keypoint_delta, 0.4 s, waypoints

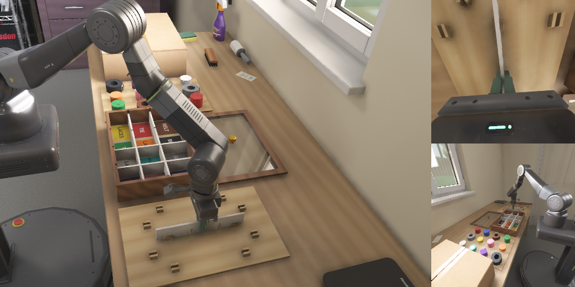R 25 820 678, 0 100 0, -30 0 95, 5. Base. Camera 853, 5 62 78, 100 -8 0

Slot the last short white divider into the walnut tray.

R497443505499501505502501496 B500500500
